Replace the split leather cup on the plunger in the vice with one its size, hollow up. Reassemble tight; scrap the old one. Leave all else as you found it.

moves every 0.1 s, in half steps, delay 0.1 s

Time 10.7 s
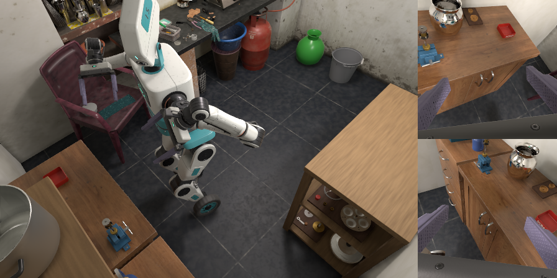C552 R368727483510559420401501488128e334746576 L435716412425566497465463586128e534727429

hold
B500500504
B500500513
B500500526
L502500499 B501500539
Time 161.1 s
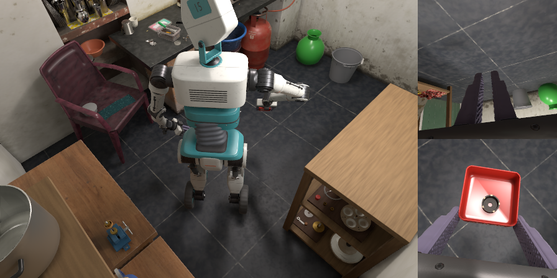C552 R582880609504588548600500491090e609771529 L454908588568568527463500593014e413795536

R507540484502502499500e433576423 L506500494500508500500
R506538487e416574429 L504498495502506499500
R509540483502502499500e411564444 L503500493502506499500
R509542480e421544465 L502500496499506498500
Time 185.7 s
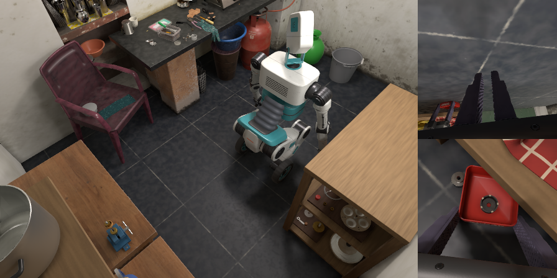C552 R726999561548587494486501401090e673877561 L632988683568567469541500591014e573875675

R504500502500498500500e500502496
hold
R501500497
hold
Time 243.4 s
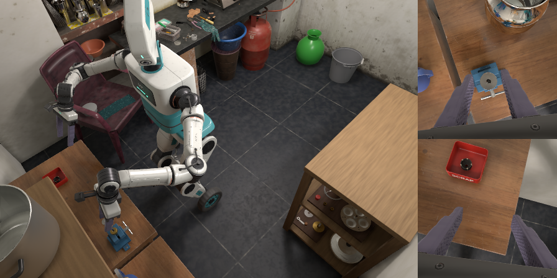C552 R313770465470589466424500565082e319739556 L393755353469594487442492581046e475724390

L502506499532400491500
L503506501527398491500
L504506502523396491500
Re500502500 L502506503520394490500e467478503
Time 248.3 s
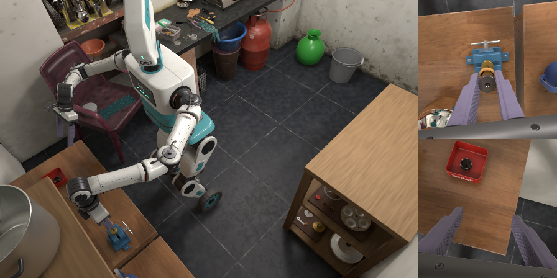C552 R313770465470589466424500565082e319739556 L394759354500600500571500429026e455712392

hold
hold
L500500500500492500500
L500500500500452500500
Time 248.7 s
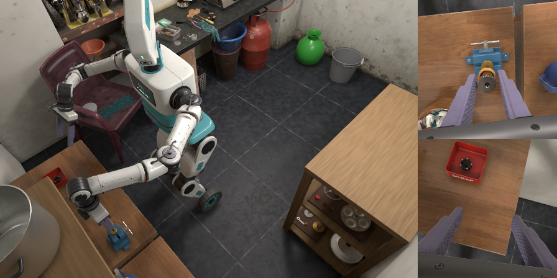C552 R313770465470589466424500565082e319739556 L394759354500600500571500430036e455712392

L500500500500410500500
L500500500500392500500
L500500500500388500500
L500500500500388500500
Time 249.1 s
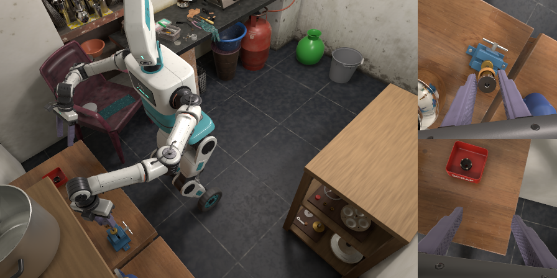C552 R313770465470589466424500565082e319739556 L394759354500600500599500488036e455713392

L500500500500388500500
L500500500500386500500
L500500500500386500500
L500500500500388500500
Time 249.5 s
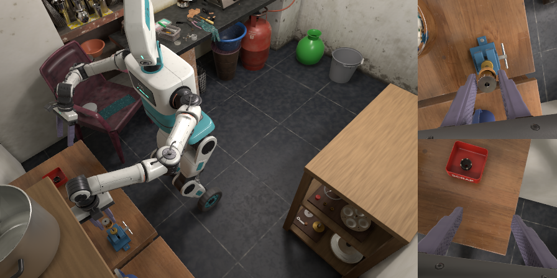C552 R313770465470589466424500565082e319739556 L394759354500600500575500567036e454713392

L500500500500388500500
L500500500500388500500
L500500500500388500500
L500500500500388500500
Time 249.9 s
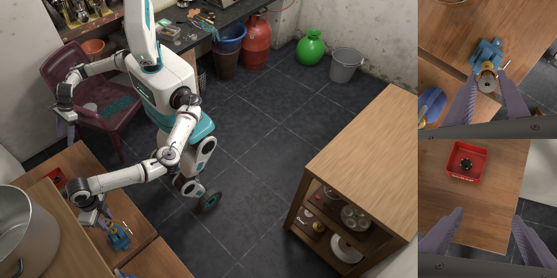C552 R313770465470589466424500565082e319739556 L394759354500600500500500600036e454713392

L500500500500386500500
L500500500500386500500
L500500500500388500500
L500500500500388500500
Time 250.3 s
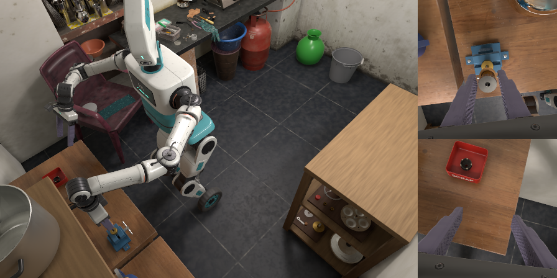C552 R313770465470589466424500565082e319739556 L394759354500600501425500566036e454714392

L500500500499388498500
L500500500499388498500
L500500500500388500500
L500500500500386500500
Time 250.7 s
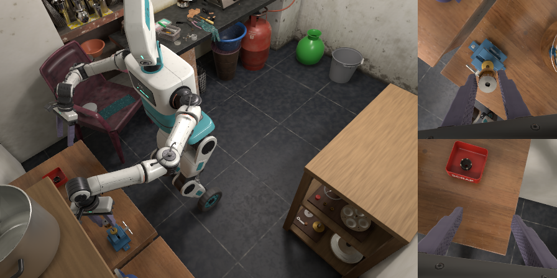C552 R313770465470589466424500565082e319739556 L394759354500600500401500487036e454715392

L500500500500394500464
L500500500500434500500
hold
L500500500
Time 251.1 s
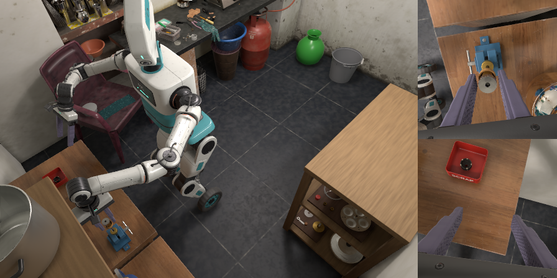C552 R313770465470589466424500565082e319739556 L394759354500600500426500433035e454715392

hold
hold
L500500500500508500500
L500500500500548500500
L500500500500590500500
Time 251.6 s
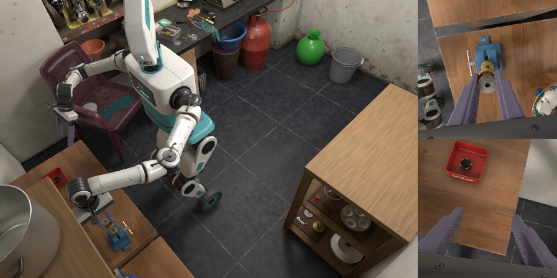C552 R313770465470589466424500565082e319739556 L394759354500600500425500434026e454715392

L500500500500610500500
L500500500500614500500
L500500500500614500500
L501500502500614500500
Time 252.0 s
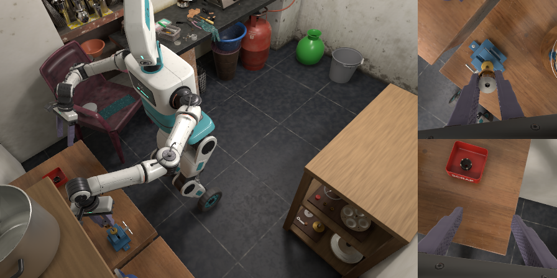C552 R313770465470589466424500565082e319739556 L394759354500600500400500504026e453714392

L501500502500614500500
L501500502500614500500
L501500502500614500500
L503500501500614500500
